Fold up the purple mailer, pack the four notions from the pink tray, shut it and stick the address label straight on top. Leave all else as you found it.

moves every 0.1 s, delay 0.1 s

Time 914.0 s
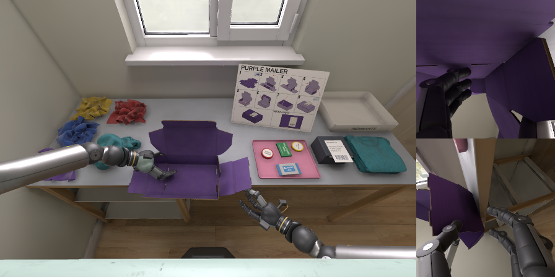C552 R536675313429529564506593464095t500445644i523512647m500557647r477512647e633595253 L461670345582555514493487599054t500539645i523466644m500467647r477467647e373582280 E500552

R476484497486495508500 Lt500497500
R474487495486495507500t500497501
R474490495487496506500t500504502
R474493495489498504500t500511502
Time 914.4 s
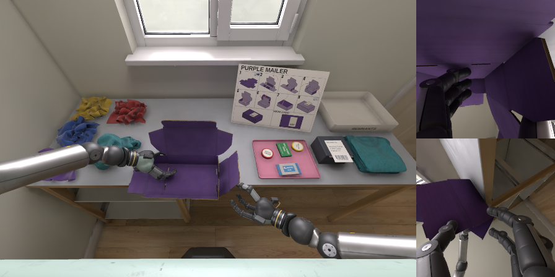C552 R526669310422533553498584446101t500439645i523512647m500557647r477512647e634592255 L461670345582555514493487599054t500538645i523466644m500467647r477467647e374582280 E500552

R474495496492498502500t500517501 Lt500498500
R476498498496498500500t500520498
R480499502500498498500t500517497
R486497507505497495500t500509496
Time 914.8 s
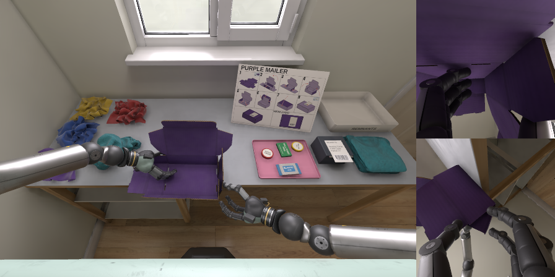C552 R516667310420535549499580440084t500456645i523512647m500557647r477512647e631596258 L461670345582555514493487599054t500538645i523466644m500467647r477467647e374582280 E500552

R491495511509496492500t500496498
R492494512511495490500t500483499
R491492513512495489500t500480500
R491492512511494487500t500481499r500498499e498495513
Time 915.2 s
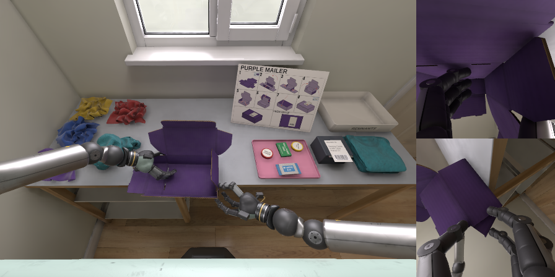C552 R514665314422538550513588454091t500449643i523512647m500557647r477512647e630595261 L461670345582556514493486599054t500539645i523466644m500467647r477467647e373582280 E500552

R493493511509494486500t500487500e498493514
R494493509507495485500t500495502r500496499e499493513
R495494508505495484500t500504505r500495499
R495495507500495483500t500511506r500494498
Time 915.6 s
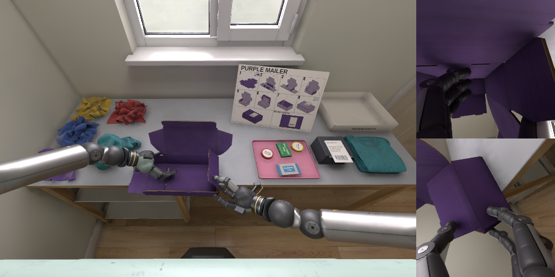C552 R512663317427549549535587465101t500439644i523512647m500557647r477512647e630592267 L461670345582555514493486599054t500539645i523466644m500467647r477467647e373582280 E500552

R496497506495495482500
R497498505493495482500
R498499505492495482500t500503497r500501500
R500501506492494482500t500501494i500499500r500504502
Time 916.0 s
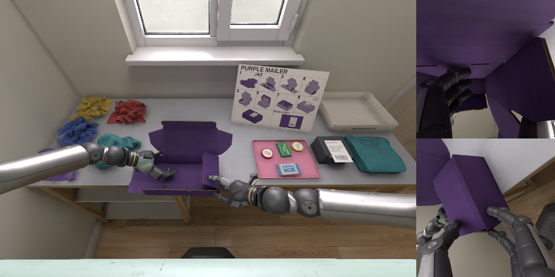C552 R511662318437567540555574462093t500447648i523512647m500557647r477509646e627588277 L461670346582555514493486599054t500539645i523466644m500467647r477467647e374582280 E500552

R503502506492492483500t500496492r500506502
R504502506492491483500t500497491r500506502
R505503505492490483500t500497494
R504504506492490482500t500499499r500502500
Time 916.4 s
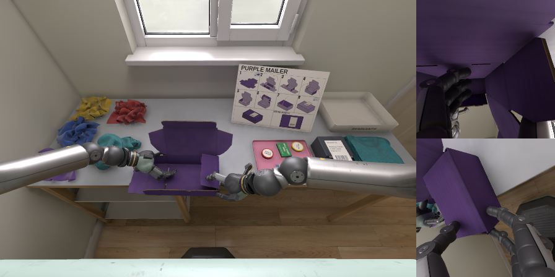C552 R512662319451584525575555463096t500444640i523511647m500557647r477514648e619582292 L461670345582555514493486599054t500539645i523466644m500467647r477467647e374582280 E500552

R502504507493489482500
R500503507494488483500t500511508r500495499
R499504507495488484500t500512507r500496499
R498504508496488484500t500513507 Lt500499500
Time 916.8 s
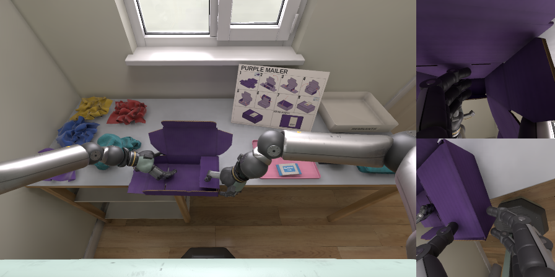C552 R513663321469595510591532474095t500445642i523511647m500557647r477514647e604578306 L461670345582555514493487599054t500539645i523466644m500467647r477467647e374582280 E500552

R497505508497487484500t500514506e458488527
R496505508498487486500t500513505e458488523
R497506506500488487500t500505504e462486519
R498507503504492490500t500493501e468484515
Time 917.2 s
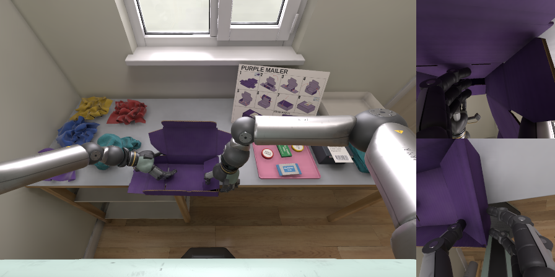C552 R512665323490599503599510494082t500458649i523511647m500557647r477512647e587572316 L461670345582555514493487599054t500539645i523466644m500467647r477467647e374582280 E500552

R499508501508497493500t500480496e474485511
R500508499510500494500t500482494e477488509
R500507499510500495500t500489493e479495506
R499504500506500497500t500495492
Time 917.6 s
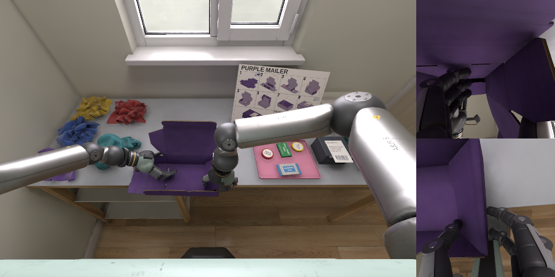C552 R511668323498599514600502497098t500442646i523511647m500557647r477512647e578567320 L461670345582555514493487599054t500539645i523466644m500467647r477467647e374582280 E500552

Rt500501493
Rt500504495
Rt500509501i500501500
Rt500514507
